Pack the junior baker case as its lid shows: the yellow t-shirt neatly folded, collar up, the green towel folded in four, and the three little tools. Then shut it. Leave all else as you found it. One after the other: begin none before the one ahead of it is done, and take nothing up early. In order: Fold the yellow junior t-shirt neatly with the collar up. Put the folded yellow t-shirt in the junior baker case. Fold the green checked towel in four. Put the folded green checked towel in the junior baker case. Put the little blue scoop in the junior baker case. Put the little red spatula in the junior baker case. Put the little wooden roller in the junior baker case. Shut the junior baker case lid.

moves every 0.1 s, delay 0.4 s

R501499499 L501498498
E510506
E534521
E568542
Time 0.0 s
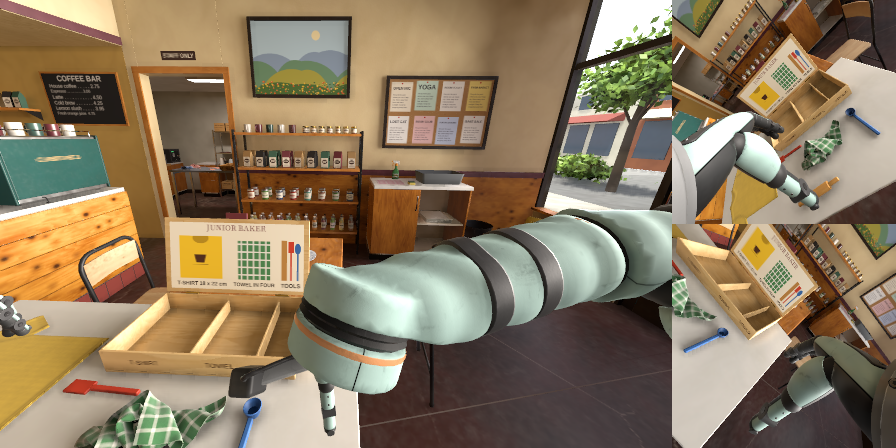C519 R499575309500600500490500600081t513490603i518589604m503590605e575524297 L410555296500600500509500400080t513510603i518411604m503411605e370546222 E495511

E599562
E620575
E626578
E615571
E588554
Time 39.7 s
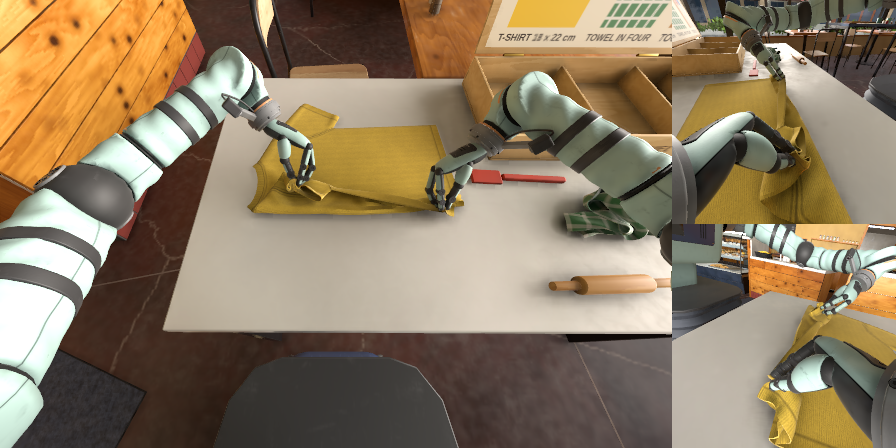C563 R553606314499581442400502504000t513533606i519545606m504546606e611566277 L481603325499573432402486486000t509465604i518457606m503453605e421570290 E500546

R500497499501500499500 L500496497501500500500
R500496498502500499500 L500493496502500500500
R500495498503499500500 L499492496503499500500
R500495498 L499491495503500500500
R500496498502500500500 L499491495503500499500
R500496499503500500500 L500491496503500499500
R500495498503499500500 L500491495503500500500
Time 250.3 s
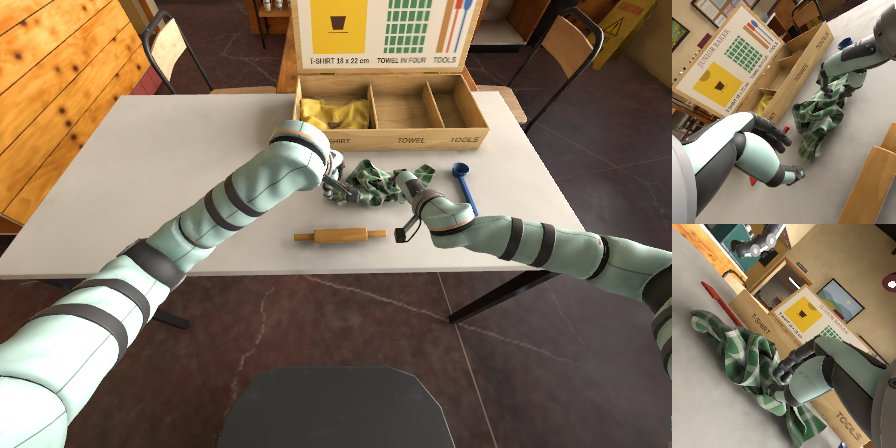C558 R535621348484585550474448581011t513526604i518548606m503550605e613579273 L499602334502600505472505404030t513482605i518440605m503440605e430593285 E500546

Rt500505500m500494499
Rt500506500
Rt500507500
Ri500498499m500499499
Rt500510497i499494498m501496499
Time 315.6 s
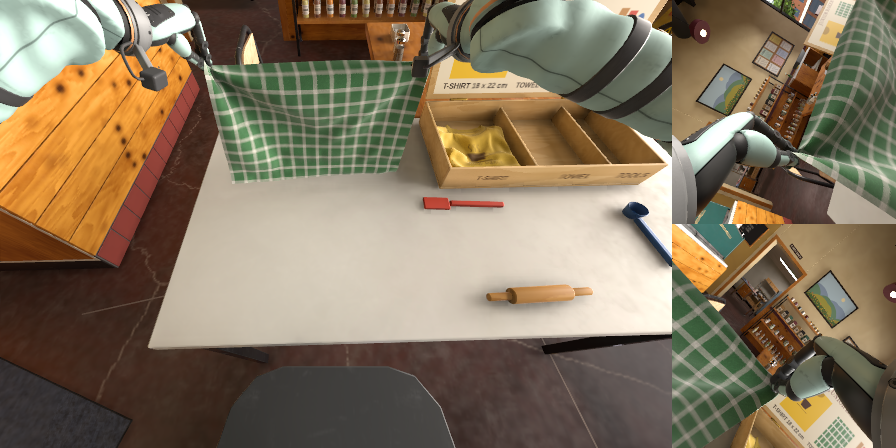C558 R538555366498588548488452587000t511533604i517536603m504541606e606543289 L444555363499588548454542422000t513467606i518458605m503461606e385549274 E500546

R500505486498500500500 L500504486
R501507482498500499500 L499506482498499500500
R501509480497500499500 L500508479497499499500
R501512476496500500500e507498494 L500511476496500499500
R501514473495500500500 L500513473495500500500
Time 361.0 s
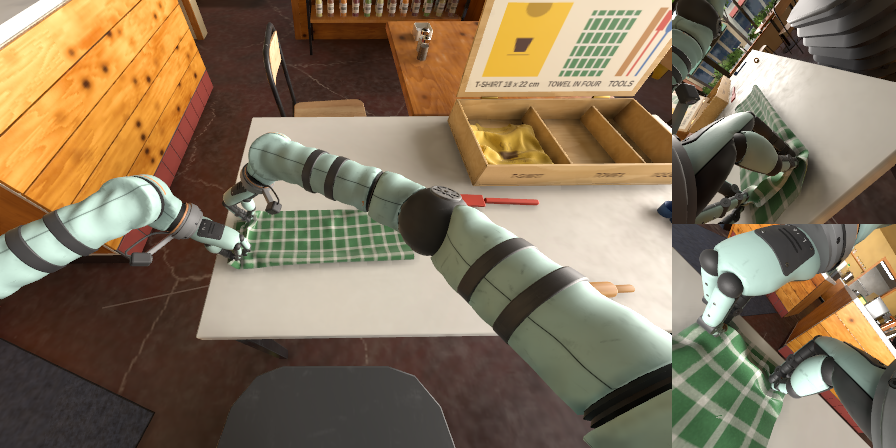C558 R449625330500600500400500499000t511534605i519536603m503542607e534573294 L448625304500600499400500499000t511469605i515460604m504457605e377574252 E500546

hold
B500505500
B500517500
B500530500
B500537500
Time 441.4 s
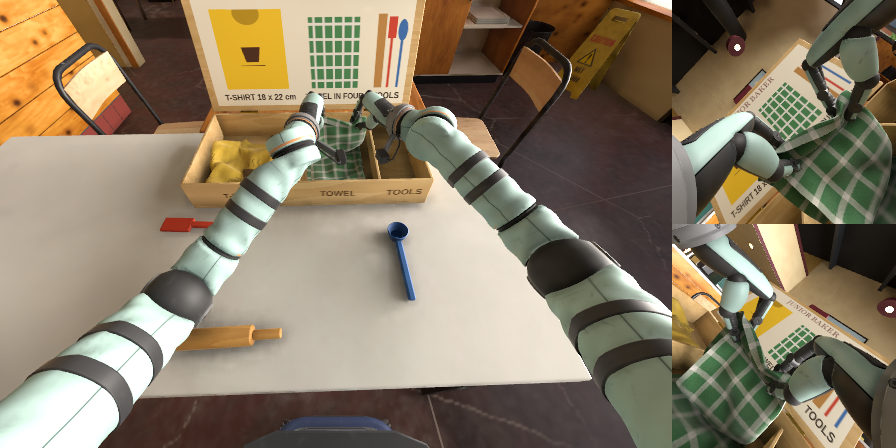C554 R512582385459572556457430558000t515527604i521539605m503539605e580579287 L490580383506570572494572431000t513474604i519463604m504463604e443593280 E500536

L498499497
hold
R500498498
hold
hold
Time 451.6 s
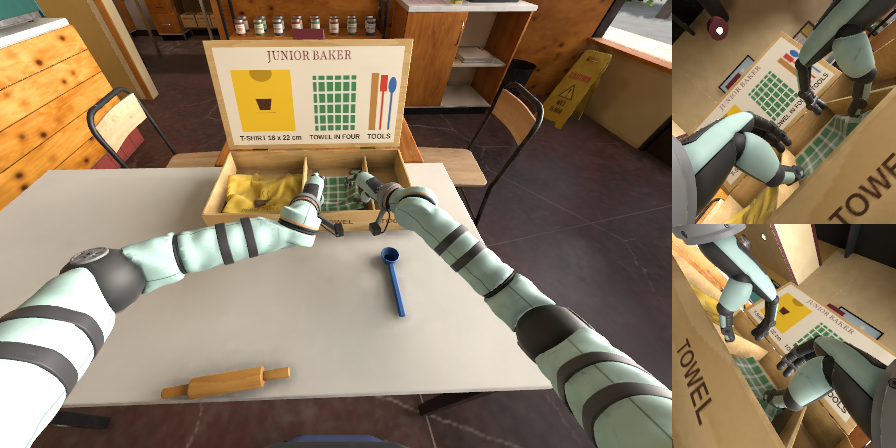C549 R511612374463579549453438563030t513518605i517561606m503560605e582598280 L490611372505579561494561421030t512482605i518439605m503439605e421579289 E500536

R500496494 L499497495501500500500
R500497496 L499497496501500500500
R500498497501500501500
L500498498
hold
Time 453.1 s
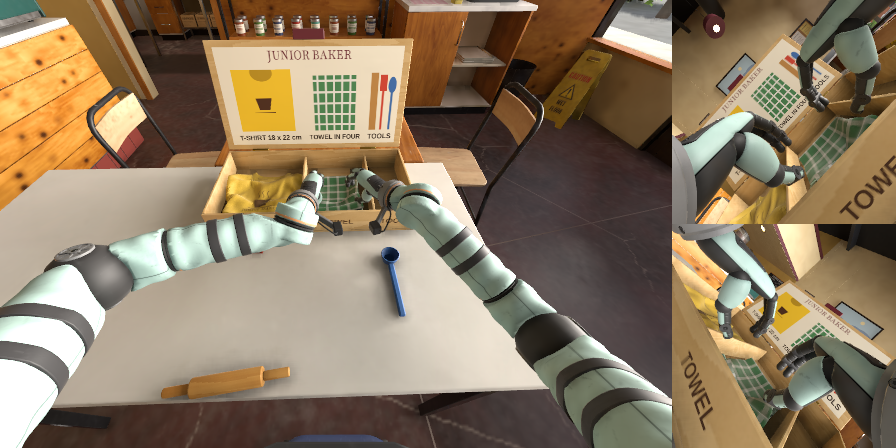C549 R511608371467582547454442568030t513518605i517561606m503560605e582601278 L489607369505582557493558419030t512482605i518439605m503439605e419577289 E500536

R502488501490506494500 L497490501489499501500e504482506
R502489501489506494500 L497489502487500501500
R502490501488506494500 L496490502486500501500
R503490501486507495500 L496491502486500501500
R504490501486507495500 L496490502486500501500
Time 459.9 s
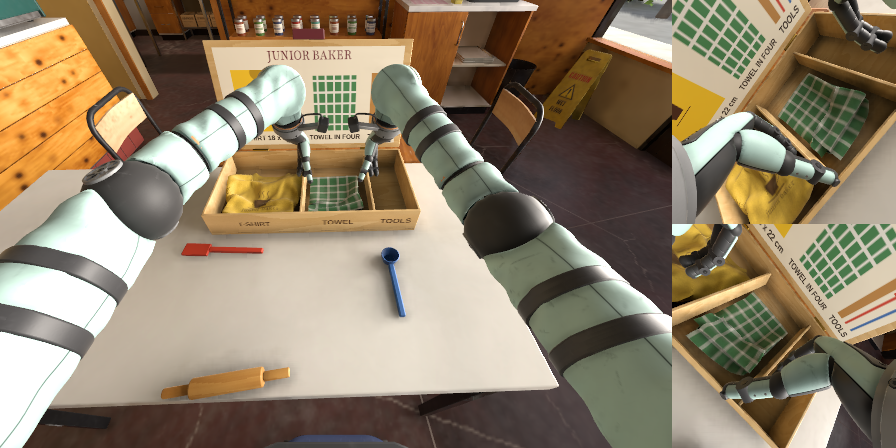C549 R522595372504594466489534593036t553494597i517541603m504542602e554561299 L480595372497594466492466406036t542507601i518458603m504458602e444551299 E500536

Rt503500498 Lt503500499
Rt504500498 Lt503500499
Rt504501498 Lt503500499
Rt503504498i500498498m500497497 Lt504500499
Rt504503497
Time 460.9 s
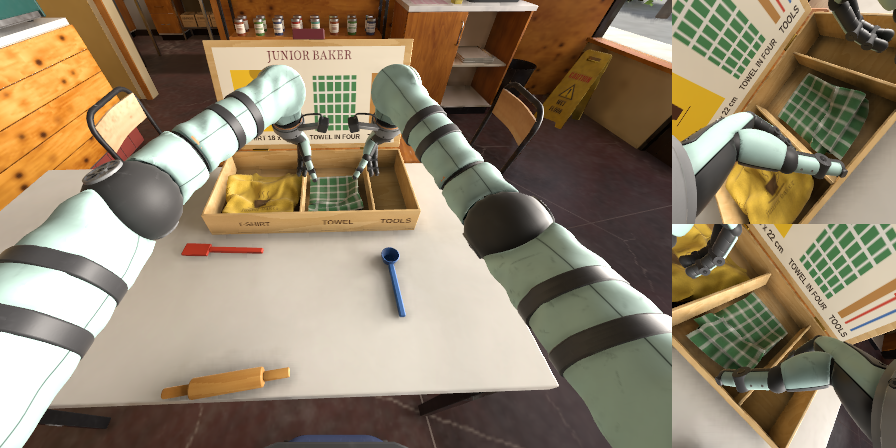C549 R522595372504594466489534593029t564498591i517540601m504540600e554561299 L480595372497594466492466406036t552507598i518458603m504458602e444551299 E500536

Rt502502499 Lt505499497
Rt502501499
Rt502500498 Lt503500498
Rt502500498 Lt503500498
Rt502500498 Lt503499498
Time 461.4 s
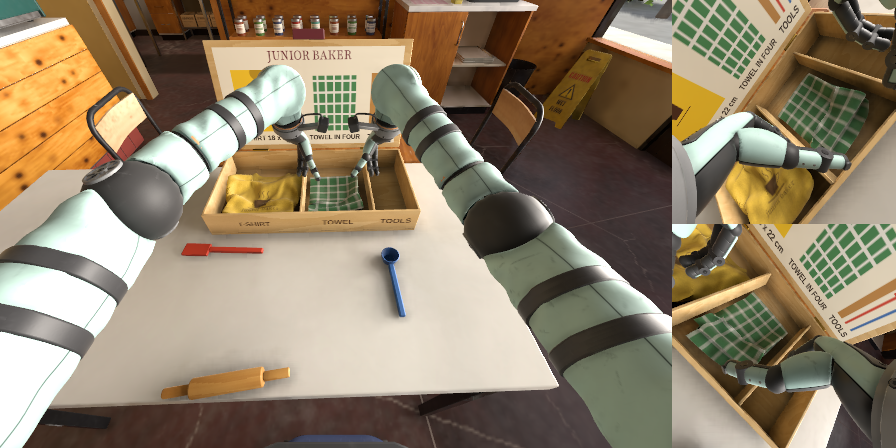C549 R522595372504594466489534593020t567506589i517538600m504539599e554561299 L480595372497594466492466406034t559505595i518458603m504458602e444551299 E500536

Rt502501499 Lt503499498
R500498497t502501499 Lt492498505i500490502m500490503
R499498498501500500500t502501499 L498498496t465493514i500474502m500473503
R497499499502501500500t502500498 L496498496501501500500t450489513
R496499500503501500500t502500498 L495498496501502499500i500481500
R496499500503500500500t502500498 L494498496501503499500m500493500
R496499501504500500500 L493498496501503500500t493497500
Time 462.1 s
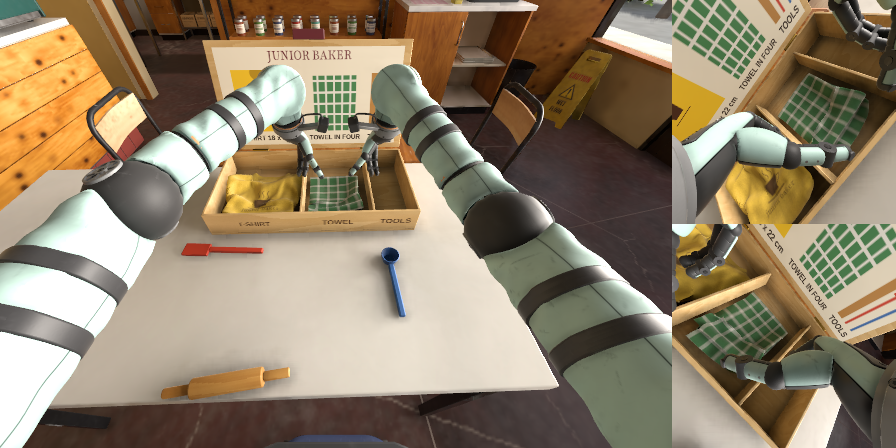C549 R522595372504594466489534593019t571507587i517538600m504539599e554561299 L480595372497594466492466406035t564504591i518456604m504456603e444551299 E500536

R495499502505501500500t502501499 L493497496501503500500t497499500
R495500502505501501500t502501499 L492497496501503499500
R494501502505501501500t502501498 L491498496502504499500
R493501503506501500500t502501498 L489498496502505499500
R493502504507501500500 L488497496502505499500
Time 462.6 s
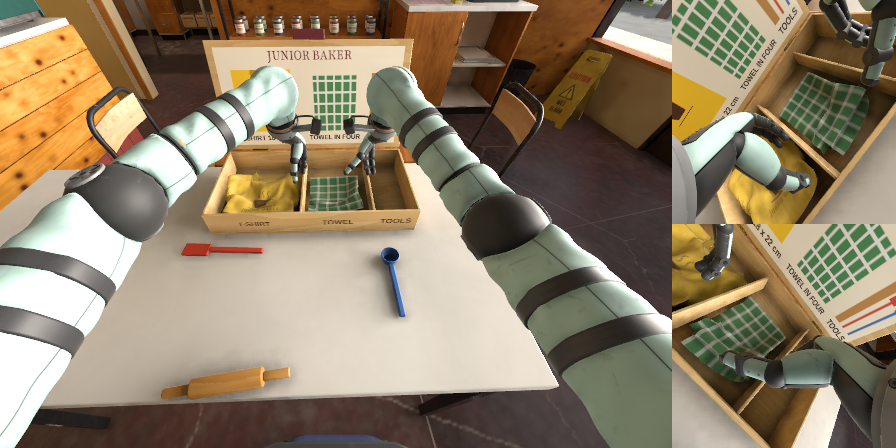C549 R520596374504596471489529595018t574508584i517538600m504539599e553562299 L477595371496595468489468406050t514493604i518430605m504430605e439552298 E500536

R493503504508501501500t502501498 L488497496502505499500
R493504505508501501500 L487497496502505499500
R492505505508501501500t502501498 L486497496502506499500
R492506505509501501500t502500498 L486497496503506499500
R492506505509500501500t502500498 L486497495503506499500
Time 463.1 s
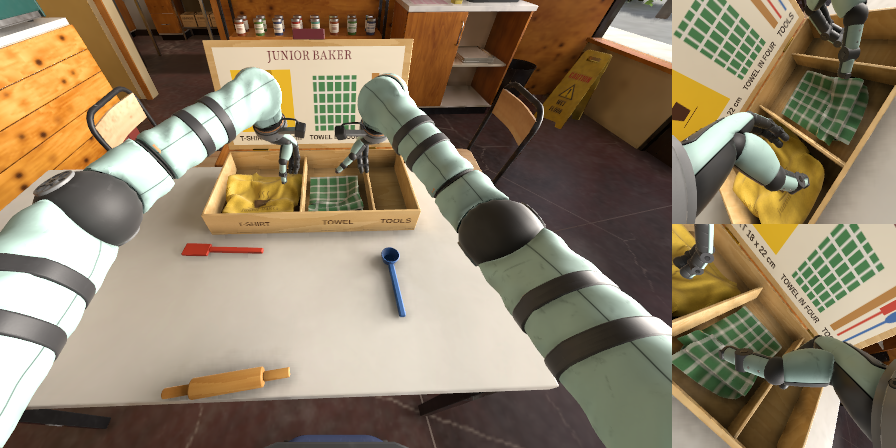C549 R516597377503598481491519598017t577509582i517538600m504539599e553564299 L472595370495596472480471406050t513492605i518429605m504430605e430553297 E500536

R493506505509499501500t502500498 L485497495502507500500e486500496
R494507504508499501500t502501498 L486497496502506499500
R494508504508499501500t502501498 L487497496502506499500
R494508504508499501500t502501498 L488497496502506499500
R495509503507499501500t502501498 L489497496502505499500
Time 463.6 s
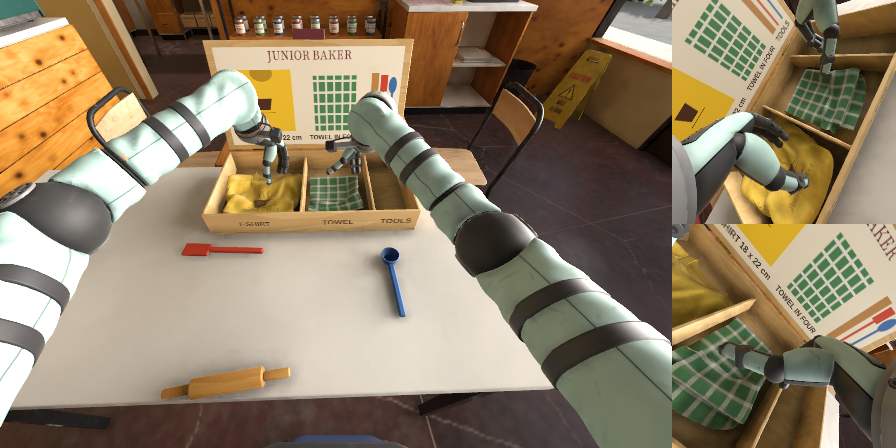C549 R512601382501600497493503600016t580510579i517538600m504539599e553568298 L464594369494597477470477408050t513492605i518429605m504430605e420555295 E500536

R496509503507499501500t502501498 L490498496502504500500
R497508503506498500500t502501498 L490498497502504500500
R498507502505499500500t502501498 L492497497502504499500
R499506501505499501500t502501498 L493498497501503499500
R499505500504499501500t502501498 L494498497501503500500
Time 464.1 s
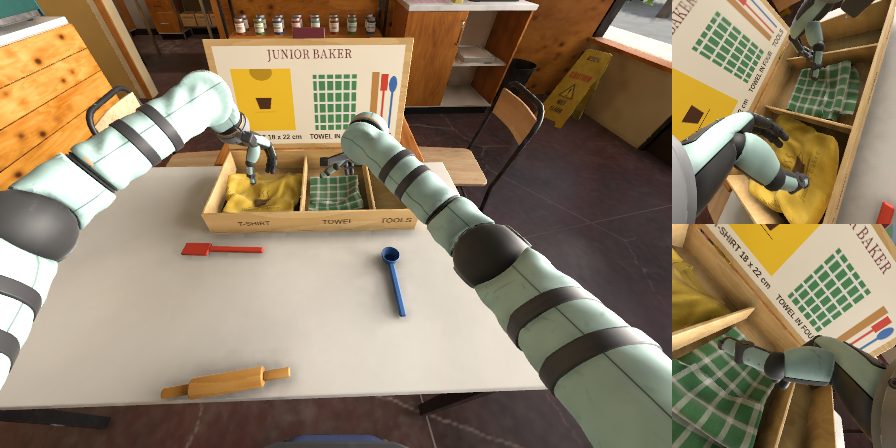C549 R508606386499599511491489599014t583511576i517538600m504539599e553573296 L457593367493598482459481411050t513492605i518429605m504430605e412556291 E500536

R499504501503500500500t501502497 L495497498501503500500
R499504500503500500500t501503497 L496498498
R499503500503499500500t501503497 L496498498501501500500
Rt502502497 L498498498501501500500
R501499498501500501500t502501497
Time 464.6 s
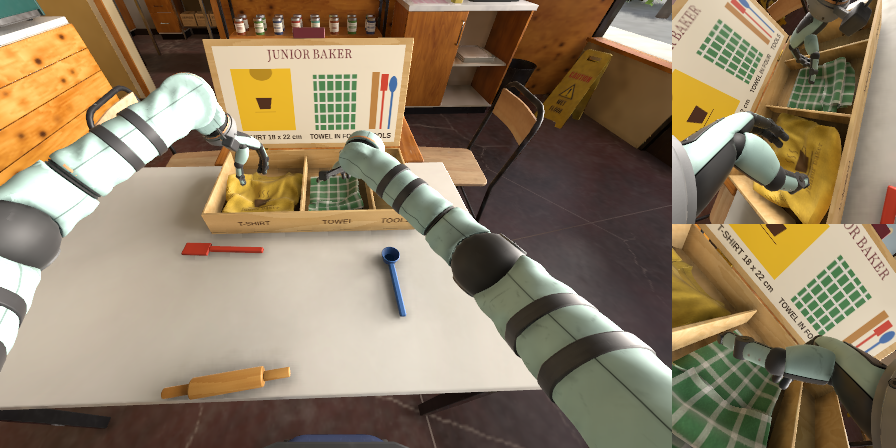C549 R506610388498598521489479597013t586513573i517538600m504539599e554576295 L452593366493599486453484413050t513492605i518429605m504430605e408557289 E500536

Rt502502496
R501498498t504503494
Rt505504492
Rt505504491
Rt504504492 L501498499
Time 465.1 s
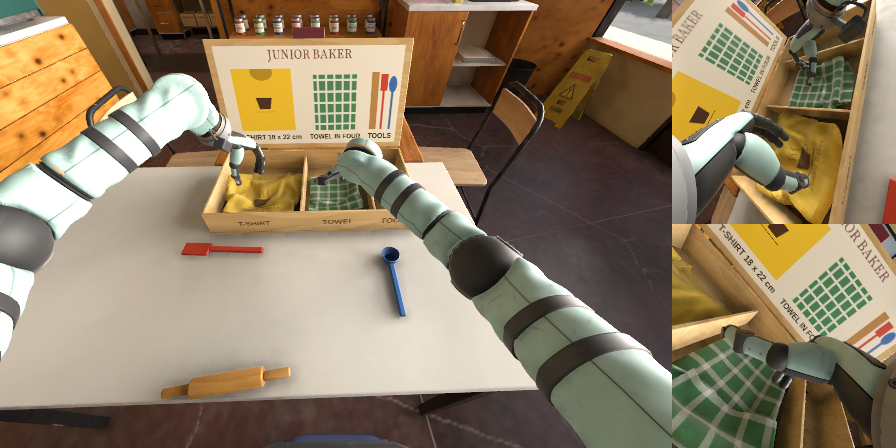C549 R505613389498597525488475596010t588516568i517538600m504539599e553577295 L450593366493599487450485414050t513492605i518429605m504430605e406557288 E500536

R502498499t503504493 L502498500
Rt502503493
Rt502503494
Rt501502495
Rt501502496
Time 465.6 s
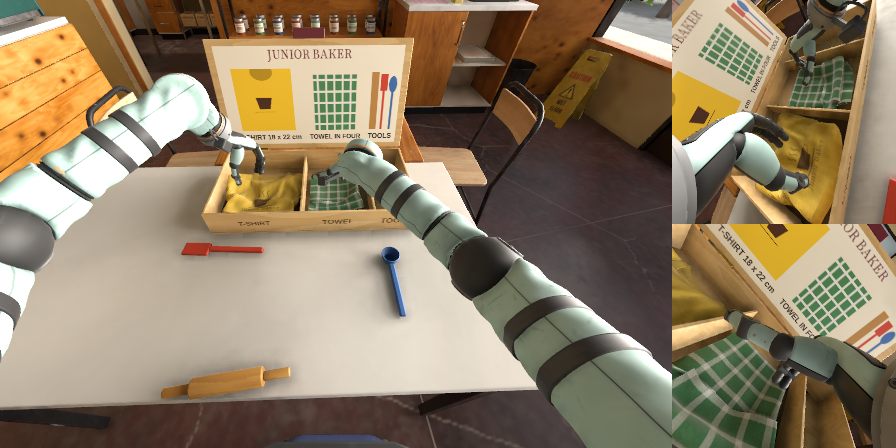C549 R505613389497597525489475596004t595522557i517538600m504539599e553577295 L450593366493599487450485414050t513492605i518429605m504430605e406557288 E500536

Rt501502496
R500500498
R500502498
R500502498
R499502498
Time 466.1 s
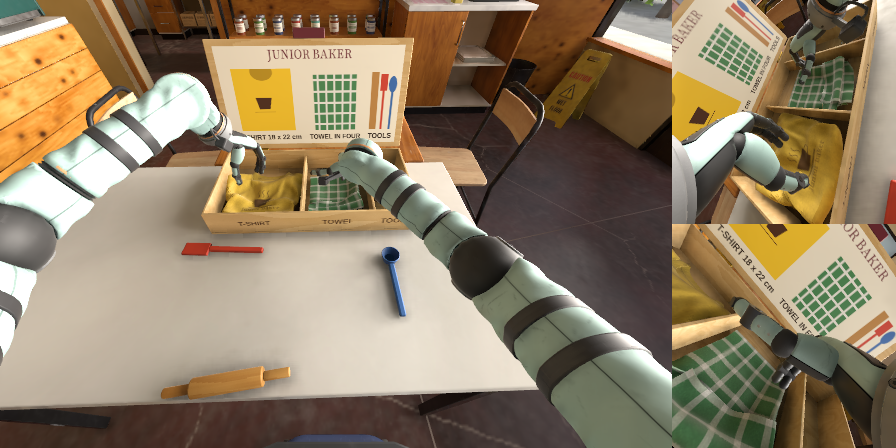C549 R505612389497597525489475596000t597526548i517538600m504539599e553577295 L450593366493599487450485414050t513492605i518429605m504430605e407557288 E500536

R499502498
R500502497
R500503497
R500504497
R500504497
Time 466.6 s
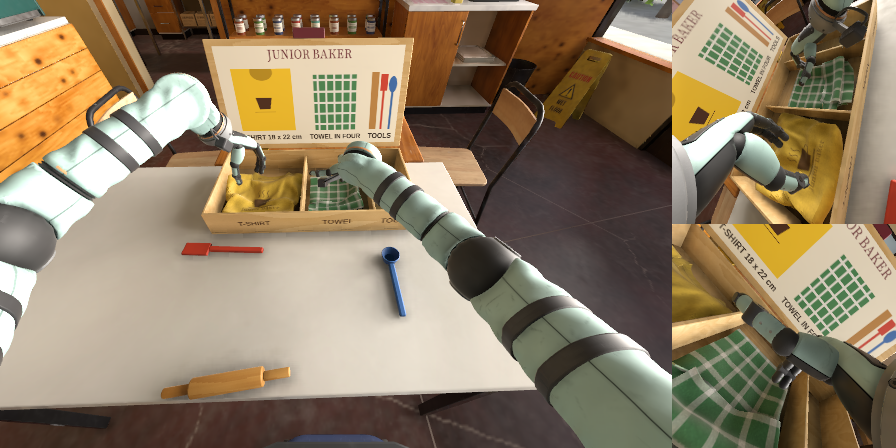C549 R505614389497597525489475596000t598527546i517538600m504539599e552577295 L450593366493599487451485414050t513492605i518429605m504430605e407557288 E500536

R500503497
R500503497
R500503497
R500503497
R500503497
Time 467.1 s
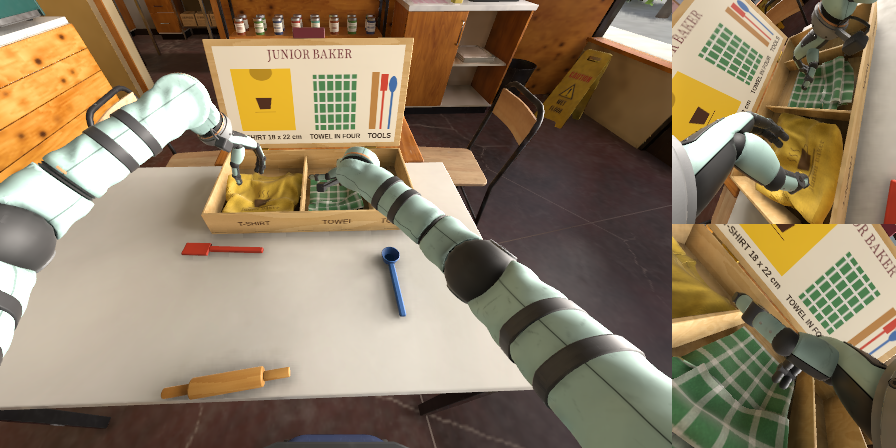C549 R504617389497597525489475596000t598527546i517538600m504539599e551578294 L450593366493599487451485414050t513492605i518429605m504430605e407557288 E500536

R500503497
R500504497
R500504497
R501503496
R501503496499500500500
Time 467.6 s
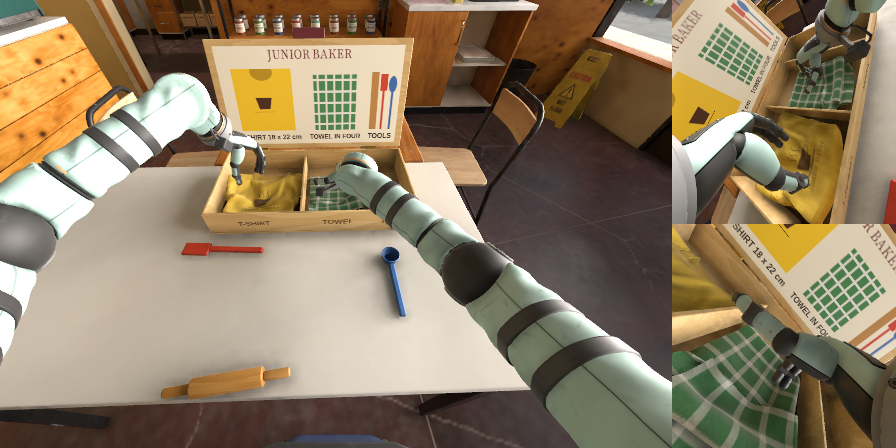C549 R504620388497597525489475596000t598527546i517538600m504539599e551579294 L450593366493599487451485414050t513492605i518429605m504430605e407557288 E500536

R501504497
R501503497
R501503496
R501503495499500500500
R501503495
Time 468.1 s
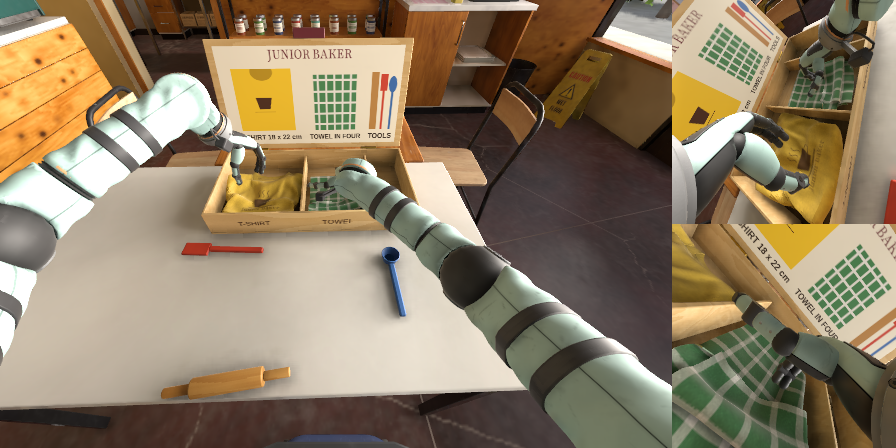C549 R503623388498597524489476596000t598527546i517538600m504539599e550580293 L450593366493599487450485414050t513492605i518429605m504430605e407557289 E500536

R501502496499500500500
R501501495498500500500
R501499494497501500500
R500498493496501500500
R500498493496501500500
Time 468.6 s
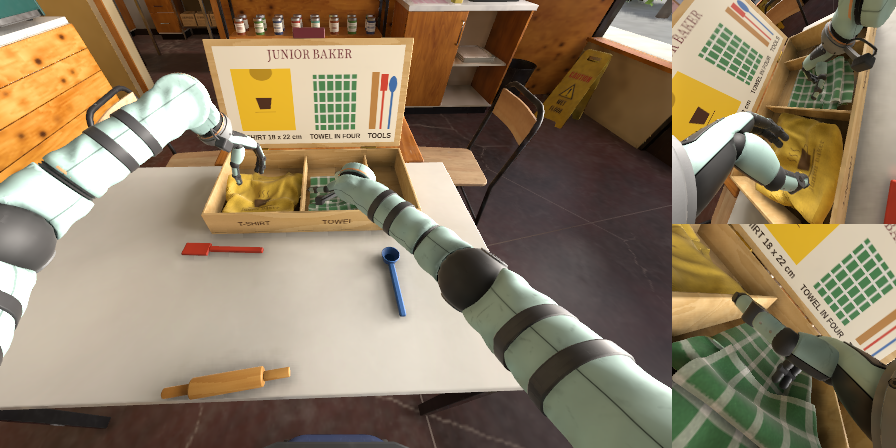C549 R503626386498597523488477597000t598527546i517538600m504539599e550581293 L450593366493599487451485414050t513492605i518429605m504430605e407557288 E500536

R500498493496501499500
R500498492496501500500
R501497492496501500500
R501497493496501500500
R501498494496501499500
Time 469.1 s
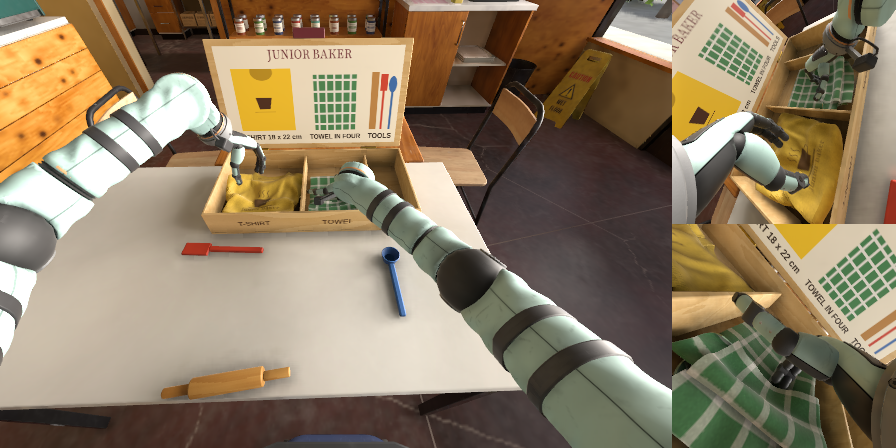C549 R503627384498599517490483598000t598527546i517538600m504539599e549581292 L450593366493599487451485414050t513492605i518429605m504430605e407557289 E500536

R501498494496501499500
R501497494496500500500e497492502
R501497494497500500500
R502497495497501500500
R501497495497501500500
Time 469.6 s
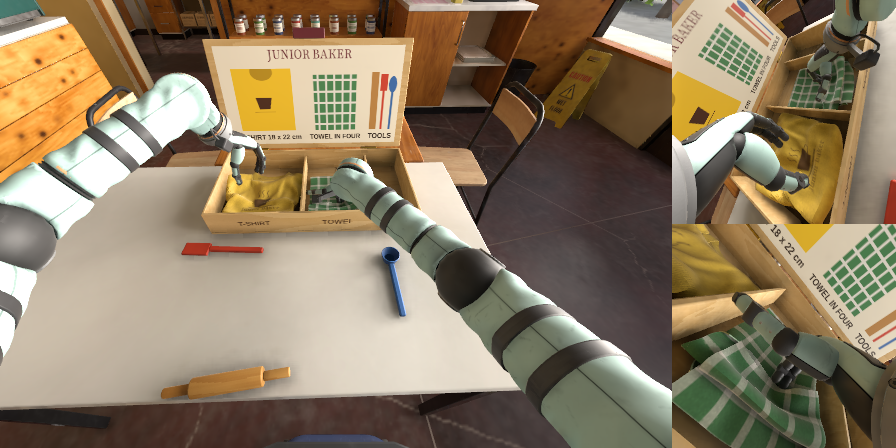C549 R503627381500600509491491599000t598527546i517538600m504539599e548581293 L450593366493599487451485414050t513492605i518429605m504430605e407557289 E500536

R501497495497500500500
R501497495498500500500
R501497496498500500500
R501497496498500500500
R501497496
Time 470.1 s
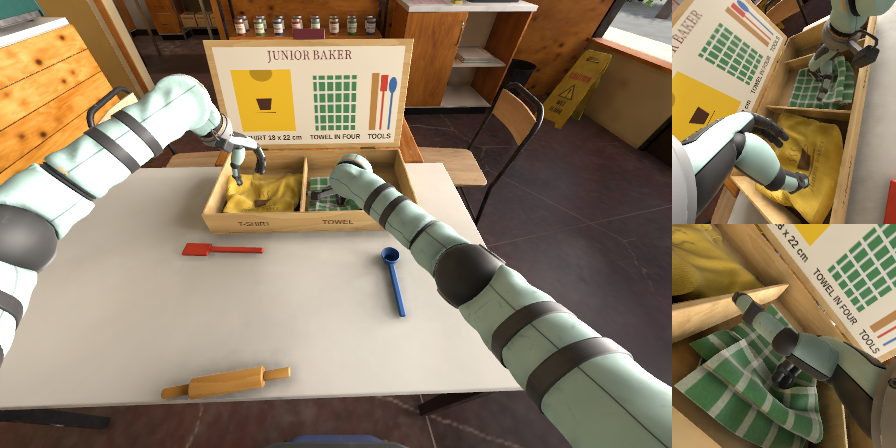C549 R503627379500600503493497600000t598527546i517538600m504539599e548579293 L450593366493599487451485414050t513492605i518429605m504430605e407557289 E500536

R502498496499501500500
R502498496498501500500
R501497496
hold
hold
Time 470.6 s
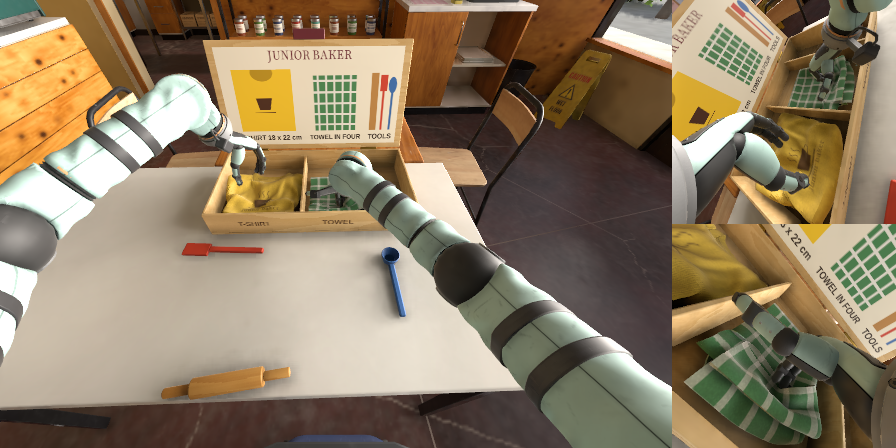C549 R503626378500600499492501600000t598527546i517538600m504539599e548579293 L450593366493599487451485414050t513492605i518429605m504430605e407557289 E500536

R501498500
R501499501
R502499501499500500500
R502499501
hold
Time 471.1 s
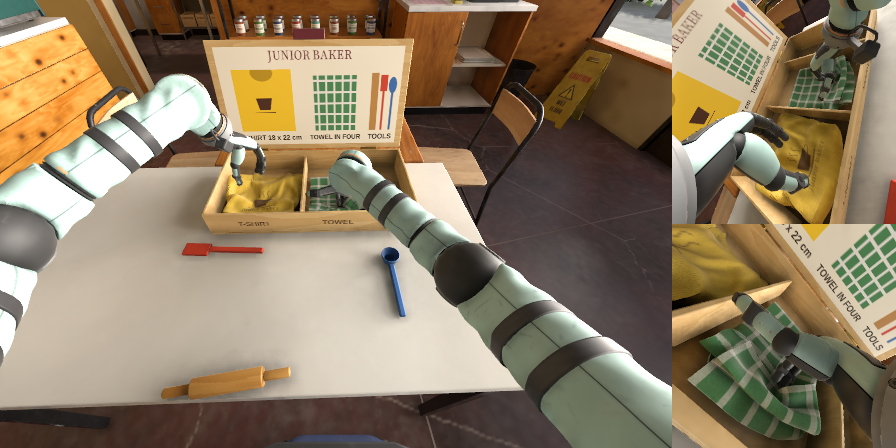C549 R503626377500600497493503600000t598527546i517538600m504539599e548579293 L450593366493599487451485414050t513492605i518429605m504430605e407557289 E500536

hold
hold
hold
hold
R501499497
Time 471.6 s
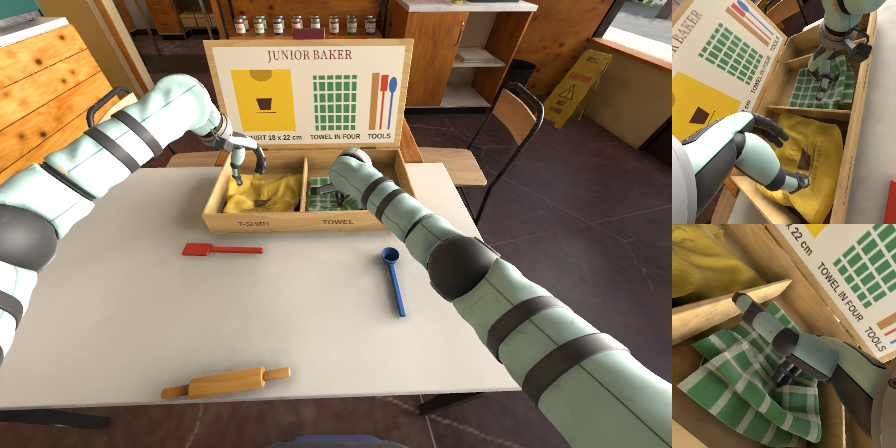C549 R503627379500600496493504600000t598527546i517538600m504539599e545576294 L450593366493599487451485414050t513492605i518429605m504430605e407557289 E500536

hold
R501499497
R502499497
R502500497
hold
R501499498
R501500498
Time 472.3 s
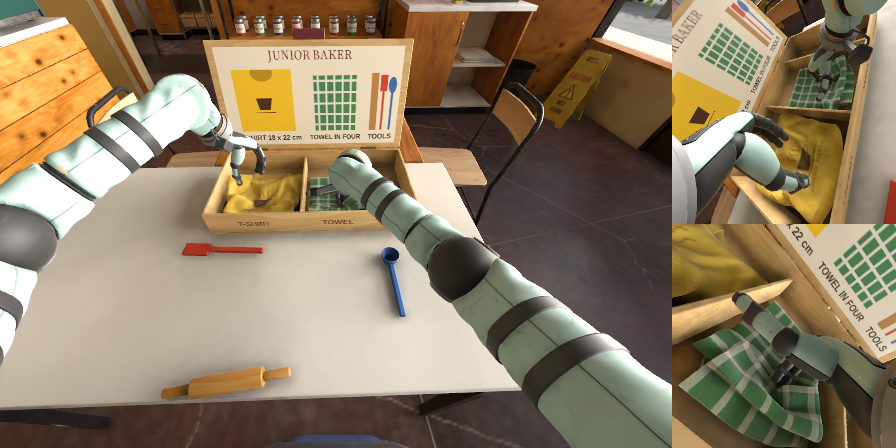C549 R503627379501600496493504600000t598527546i517538600m504539599e545576294 L450593366493599487451485414050t513492605i518429605m504430605e407557289 E500536

R501500497501500501500
hold
R502500497
R501501497
R501498498
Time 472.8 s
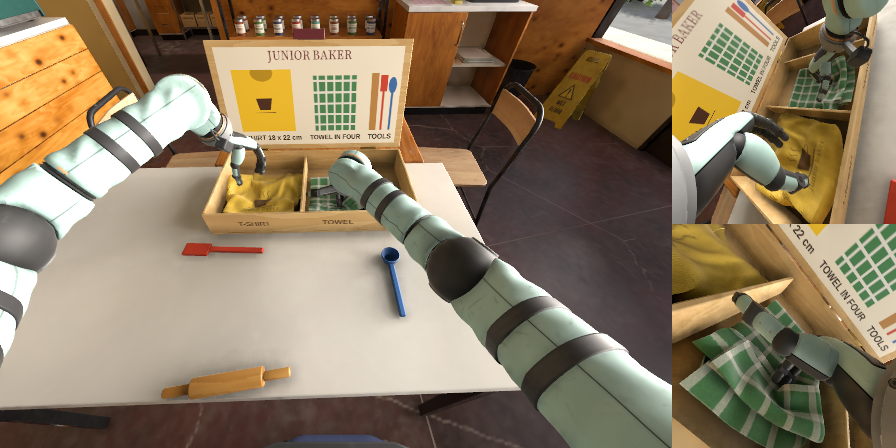C549 R503628379500600497493503600000t598527546i517537600m504539599e544576294 L450593367493599487451485414050t513492605i518429605m504430605e407557289 E500536

hold
hold
hold
hold
hold
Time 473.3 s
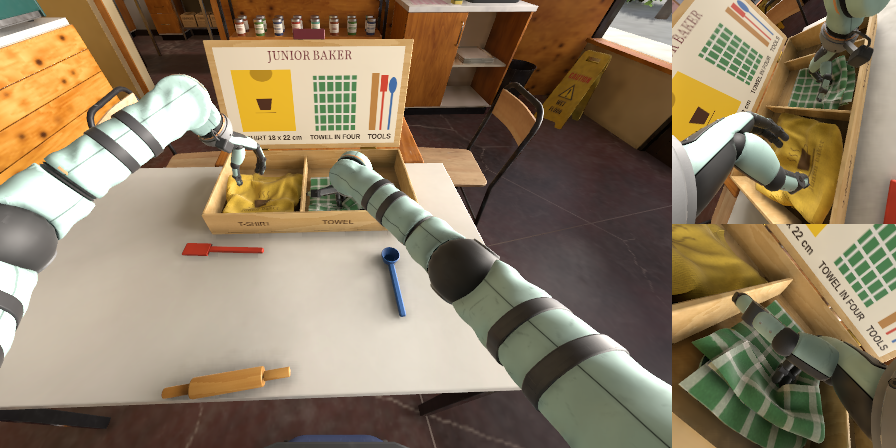C549 R503628379500600497493503600000t598527546i517537600m504538599e545577294 L450593367493599487451485414050t513492605i518429605m504430605e407557289 E500536

hold
R502498496
R502498494499500500500
R501499494498500500500
R501499494498500500500
R501499493498500500500
R501499493497501500500
R501499494
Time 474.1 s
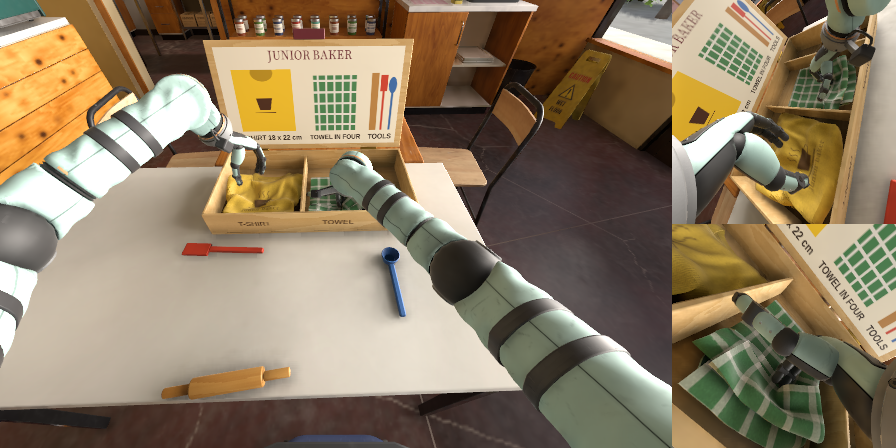C549 R503628378500600496493503600000t598527546i517537600m504539599e546578294 L450593367493599487451485414050t513492605i518429605m504430605e407557289 E500536

R502499494498500499500
R502499493498500499500
R501499493498500500500
R501499494498500500500
R501499494498501500500
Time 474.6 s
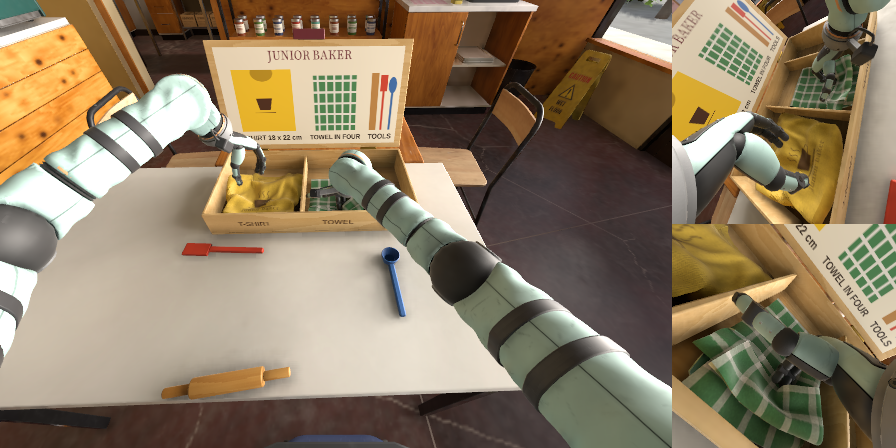C549 R503628376500600492494508600000t598527546i517537600m504539599e546578293 L450593367493599487451485414050t513492605i518429605m504430605e407557289 E500536

R501499493498501500500
R501499493498500500500
R502499495498500500500
hold
hold
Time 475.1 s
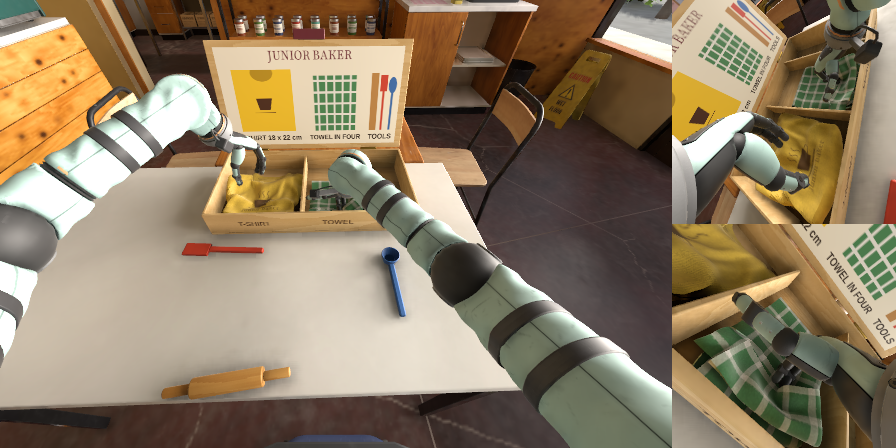C549 R503628374501599488495512599000t598527546i517537600m504539599e547579293 L450593367493599487451485414050t513492605i518429605m504430605e407557289 E500536

hold
hold
R501499499501500500500
R501499500502500500500
R502499501503499500500
R502499502503499501500
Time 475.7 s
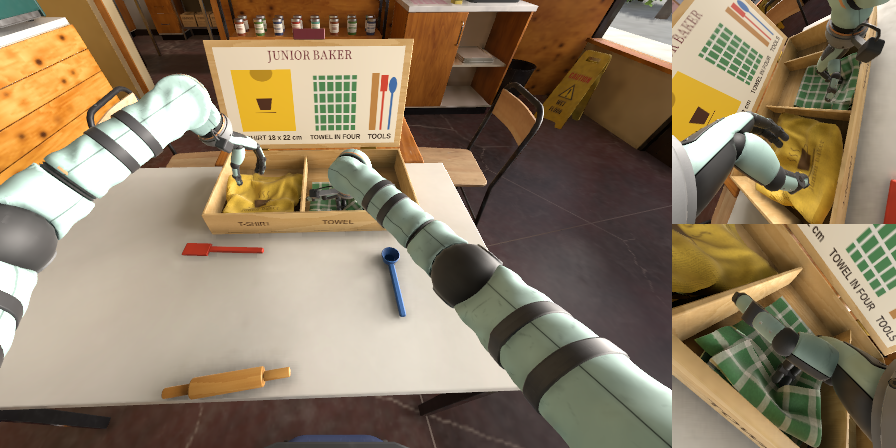C549 R504628372501599486495514599000t598527546i517537600m504539599e547579293 L450593367493599487451485414050t513492605i518429605m504430605e407557289 E500536

R502498503503500501500i500502501
R502498502504500500500
R501499502504499500500
R502499502503499500500
R502499502503500500500
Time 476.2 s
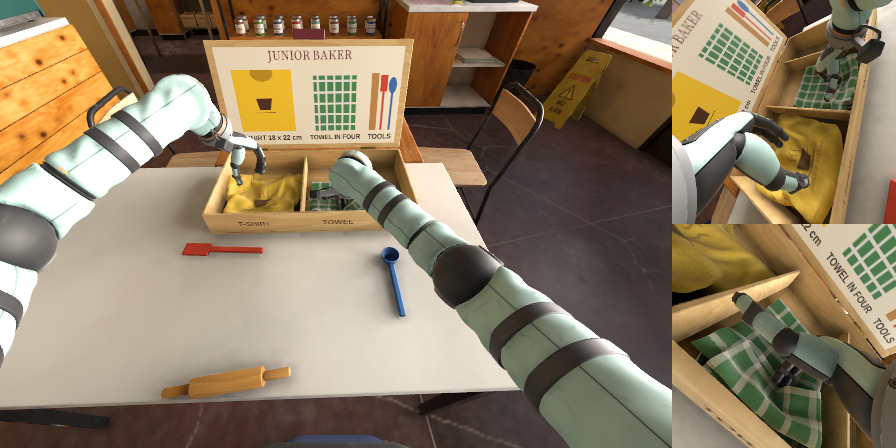C549 R504628374500599490494510599000t598527546i517536599m504538599e547580293 L450593367493599487451485414050t513492605i518429605m504430605e407557289 E500536

R502499502503500501500
R502499502503500501500
R501499502503499500500
R501499502503499500500
R501499502503500500500
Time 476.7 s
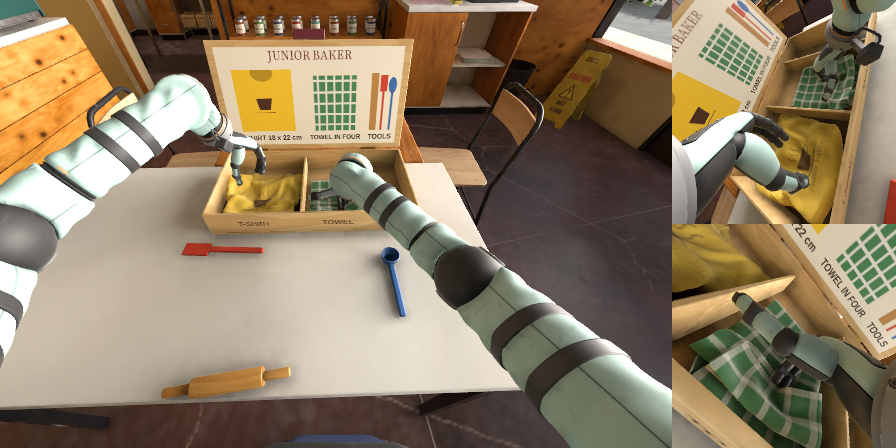C549 R504628376501600496494504600000t598527546i517536599m504538599e548580293 L450593367493599487451485414050t513492605i518429605m504430605e407557289 E500536

R502499502503500500500
R501499502503499501500
R501499502503499501500
R502499502503500500500
R502499502504500500500
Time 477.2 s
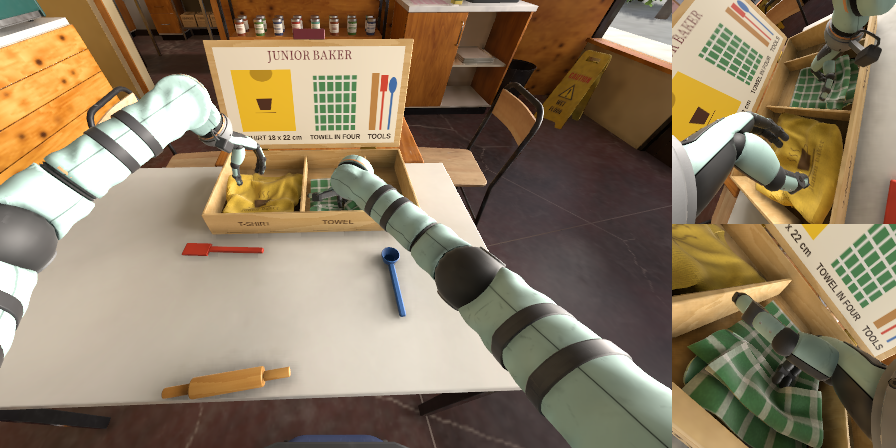C549 R504628378500600501493499600000t598527546i517536599m504538599e548580293 L450593367493599487451485414050t513492605i518429605m504430605e407557289 E500536

R501499502
R501499502503500501500
R501499502504499501500
R502499502503499500500
R502499502503500500500
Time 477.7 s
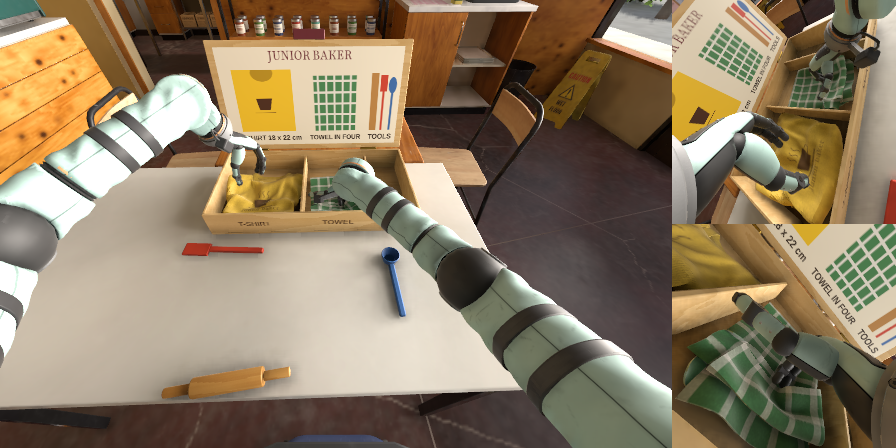C549 R504628381500600507492493599000t598527546i517536599m504538599e549581293 L450593367493599487450485414050t513492605i518429605m504430605e407557289 E500536

R501499501
hold
hold
hold
hold
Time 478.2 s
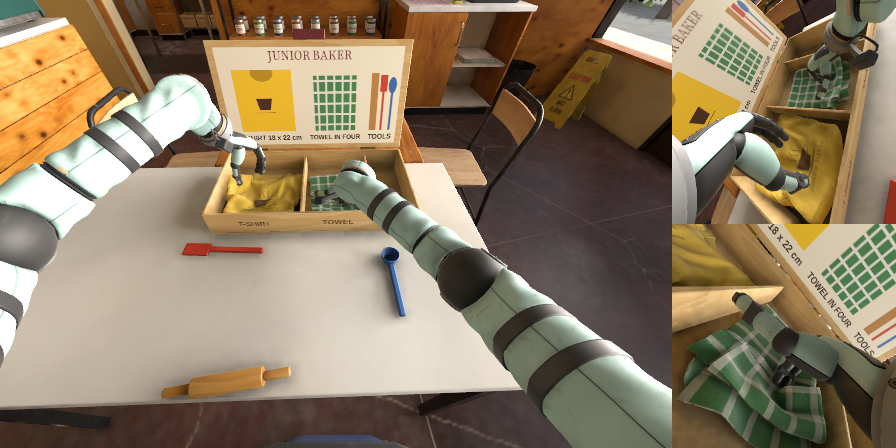C549 R504628383499599512491488599000t598527546i517535599m504538599e549581293 L450593367493599487451485414050t513492605i518429605m504430605e407557289 E500536

R502498497
R502497496499500500500
R502496496498500500500
R502496496498500500500
R502497496498500500500
R502497496498500500500
R502497496498500500500
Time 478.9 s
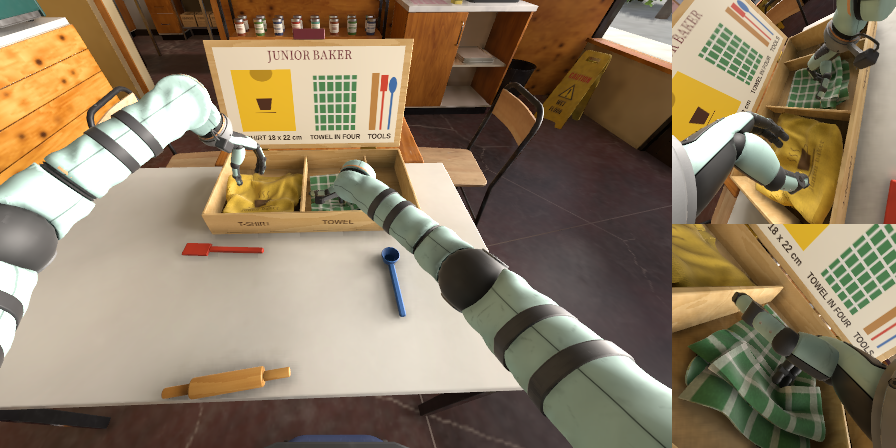C549 R504628382499599511491488599000t598527546i517537600m504539599e550581293 L450593367493599487450485414050t513492605i518429605m504430605e407557289 E500536

R502497496497500500500
R502497496496500499500
R502498495496501499500
R502498494497501500500
R502497494496501500500
